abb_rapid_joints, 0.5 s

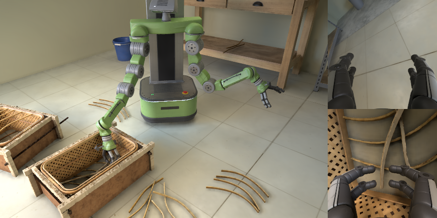R joints 26 37 14 27 39 -74 128, 660 -400 50, 36 13 -92, -70 -62 -36, 26, tips 19 -21 131, 18 21 131, -18 21 130, -18 -21 130. L joints 60 7 24 94 27 -89 77, 381 718 291, 38 66 -64, 47 -74 -48, 126, tips 18 74 147, 18 -74 147, -18 -74 147, -18 74 147. Torso joints 13. Camera 1859 -123 1130, -86 4 -51, 6 100 -3
T_ROB_R: MoveAbsJ [25.7,36.6,14.1,27.0,38.6,-73.8,128.4], vmax, fine, tool0;
T_ROB_R: g_MoveTo 26.4;
T_ROB_R: Set_thumb [18.8,-21.2,130.5];
T_ROB_R: Set_index [18.4,21.1,130.6];
T_ROB_R: Set_middle [-18.4,21.1,130.5];
T_ROB_R: Set_ring [-18.4,-21.2,130.4];
T_ROB_L: MoveAbsJ [60.1,6.9,24.4,93.8,26.6,-89.3,77.4], vmax, fine, tool0;
T_ROB_L: g_MoveTo 126.1;
T_ROB_L: Set_thumb [18.4,74.0,146.6];
T_ROB_L: Set_index [18.4,-74.1,146.5];
T_ROB_L: Set_middle [-18.4,-74.1,146.5];
T_ROB_L: Set_ring [-18.4,74.0,146.6];
Set_torso [12.6];

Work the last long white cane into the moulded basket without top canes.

T_ROB_R: MoveAbsJ [23.3,22.6,35.5,43.4,39.0,-97.6,146.5], vmax, fine, tool0;
T_ROB_R: g_MoveTo 29.2;
T_ROB_R: Set_thumb [18.8,-23.2,130.5];
T_ROB_R: Set_index [18.4,23.2,130.6];
T_ROB_R: Set_middle [-18.4,23.2,130.5];
T_ROB_R: Set_ring [-18.4,-23.2,130.4];
T_ROB_L: MoveAbsJ [60.1,6.8,24.1,93.7,26.3,-88.6,77.1], vmax, fine, tool0;
T_ROB_L: Set_ring [-18.4,74.1,146.5];
Set_torso [15.7];
